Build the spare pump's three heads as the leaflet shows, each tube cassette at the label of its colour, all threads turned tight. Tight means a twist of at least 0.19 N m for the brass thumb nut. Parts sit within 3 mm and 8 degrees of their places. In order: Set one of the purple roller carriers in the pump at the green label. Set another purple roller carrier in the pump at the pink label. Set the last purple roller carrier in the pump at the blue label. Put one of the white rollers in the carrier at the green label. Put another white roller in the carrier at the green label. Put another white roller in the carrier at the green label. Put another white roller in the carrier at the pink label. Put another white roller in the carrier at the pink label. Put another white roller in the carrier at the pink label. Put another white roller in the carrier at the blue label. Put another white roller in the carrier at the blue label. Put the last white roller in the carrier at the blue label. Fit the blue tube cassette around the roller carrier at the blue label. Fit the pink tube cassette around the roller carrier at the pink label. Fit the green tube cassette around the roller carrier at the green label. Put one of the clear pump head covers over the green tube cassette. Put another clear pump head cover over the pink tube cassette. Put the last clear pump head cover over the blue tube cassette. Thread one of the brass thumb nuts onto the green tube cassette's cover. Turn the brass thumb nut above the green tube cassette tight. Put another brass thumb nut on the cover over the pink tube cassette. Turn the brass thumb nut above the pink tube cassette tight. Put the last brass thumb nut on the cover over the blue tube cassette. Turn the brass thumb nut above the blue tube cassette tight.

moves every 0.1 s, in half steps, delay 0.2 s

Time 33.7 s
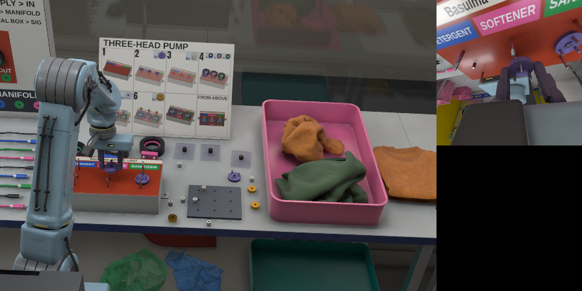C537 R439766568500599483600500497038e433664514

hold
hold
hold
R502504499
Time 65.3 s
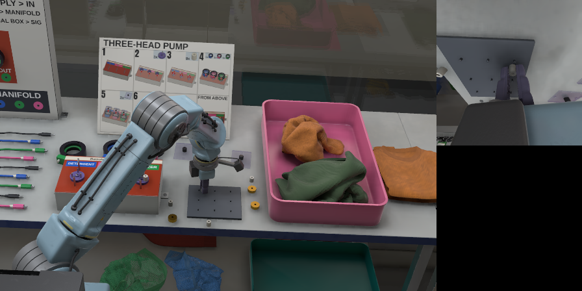C537 R509787575501600500476500597011e481686517

R446438492
R403398487
R374382481
R364398480
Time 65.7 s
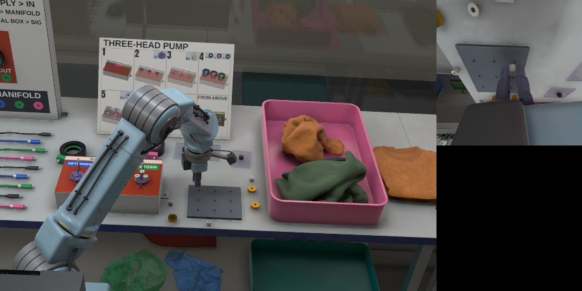C537 R497774573501600501476499597011e471676512

R361432479
R361470479
R359498480
R367514481498500501500
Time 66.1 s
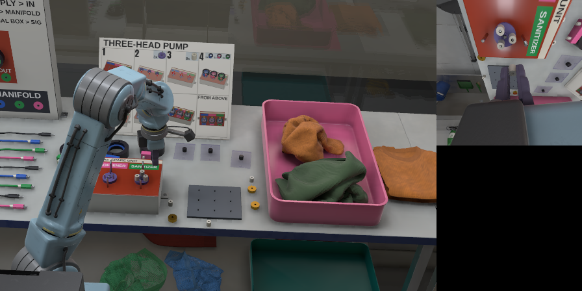C537 R466758569501600501476499597011e450663502

R388522483
R422524488
R461518495
R486508498
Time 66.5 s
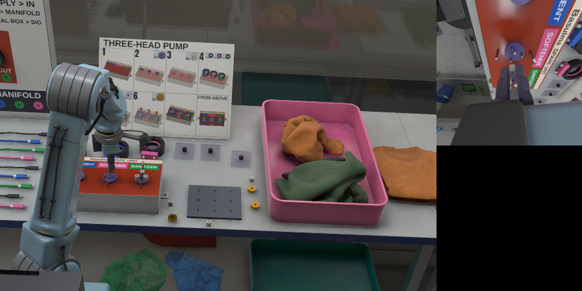C537 R442762565501600500476500597011e441660502

hold
hold
hold
R503506501
R504514503
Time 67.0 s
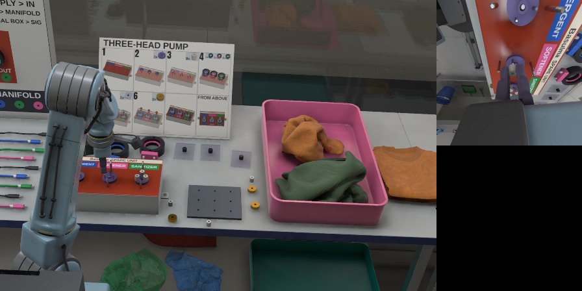C537 R440763565501600500476500597011e441661502

R504522503
R503526501
R502522499502500499500
R500516500
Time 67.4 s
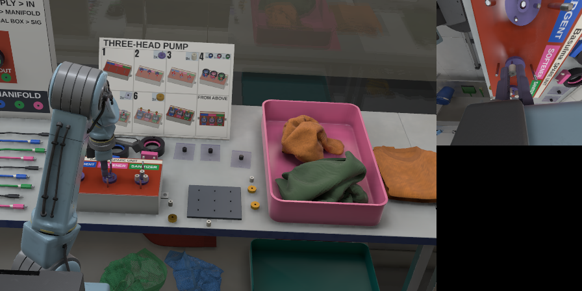C537 R441768565501600500476500597011e442662505

R500510500
hold
hold
R502500499500500500510
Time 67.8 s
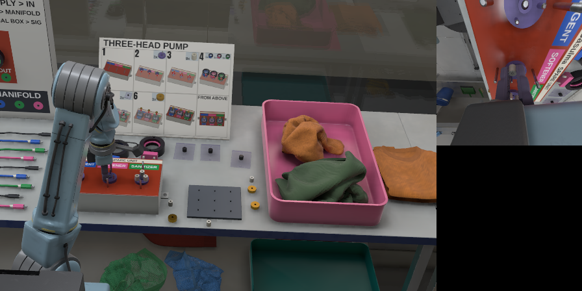C537 R441770565501600501476499597011e443662506

R502500499500500500505
hold
hold
hold
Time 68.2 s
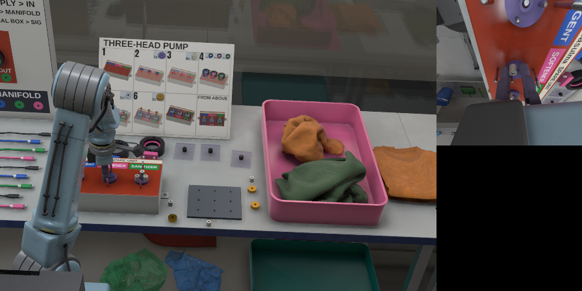C537 R441770565501600501476499597016e443662506

R500498500
R499490498
R500478500
R509456509499510498500
R523430527500528496500
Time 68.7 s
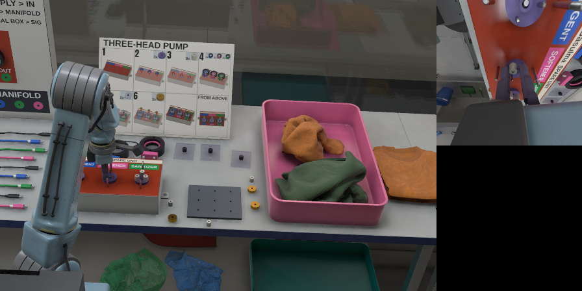C537 R441767565501600501476499597016e442662505

R543428550501552493503
R563458571499576489500
R575498585497590486500
R579534592495596485500
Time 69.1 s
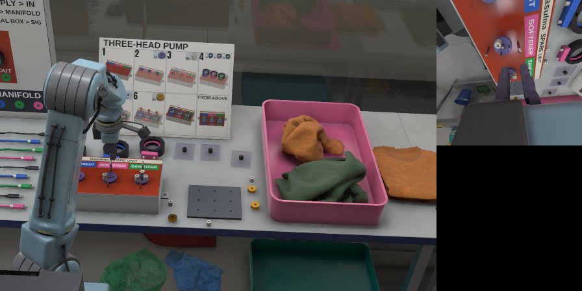C537 R450754575506600500513500599019e441662506

R577564589493594486500
R572586584492590488500
R557596567493574490500
R534596541495544494500
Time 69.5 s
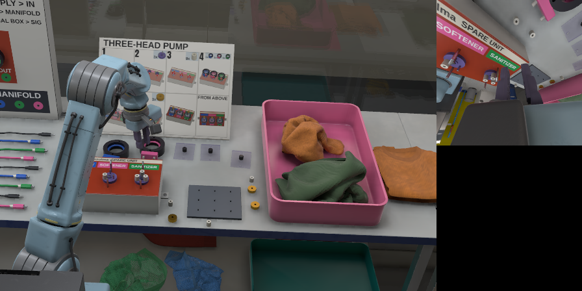C537 R467766594511599488575500566019e448677530

R516578519496520497500e521552545
R505552506499506498500
R501526502
R497510499500500500500
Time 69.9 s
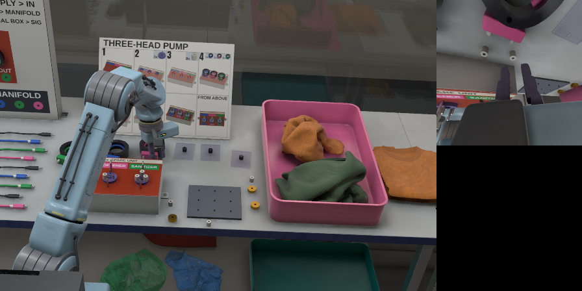C537 R472782600511598482587499548019e452689542

hold
hold
hold
R502504499
R501510497
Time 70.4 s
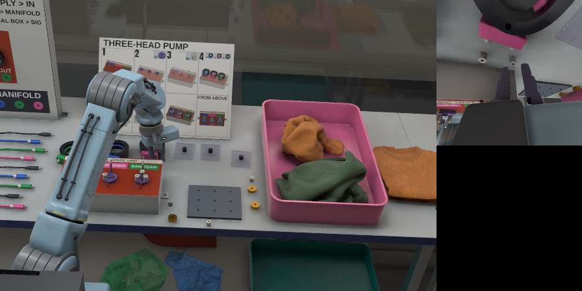C537 R472783600511598482588499548019e452690542

R503518496
R502522495
R503518496
R501512497
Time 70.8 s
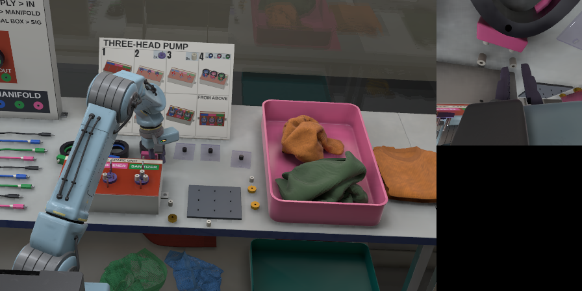C537 R472786600511598482587499548019e452691543

R502508499
hold
R500500500
hold
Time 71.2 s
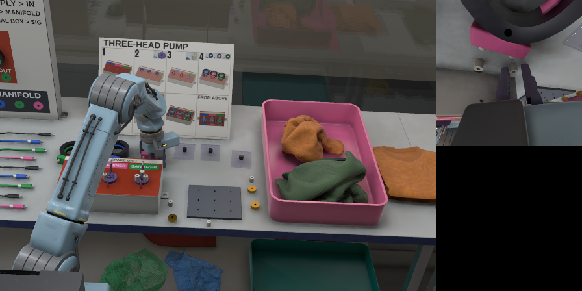C537 R472789599511598482587499548019e453692544

R500500500500500500481
R500500500
hold
hold
hold
